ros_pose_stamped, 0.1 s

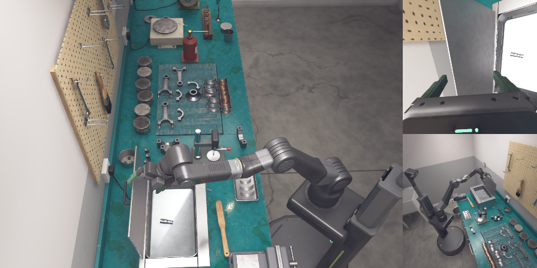R 527 664 369, 43 43 -80, -56 -56 -61, 110. Camera -101 1060 1576, 42 -47 -78, -74 -68 1
pose: {position: {x: 0.5272, y: 0.6642, z: 0.3693}, orientation: {x: -0.876, y: 0.362, z: -0.123, w: 0.294}}
gripper: {position: 0.1098}

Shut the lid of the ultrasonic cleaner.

pose: {position: {x: 0.5307, y: 0.6677, z: 0.3491}, orientation: {x: -0.881, y: 0.365, z: -0.114, w: 0.277}}
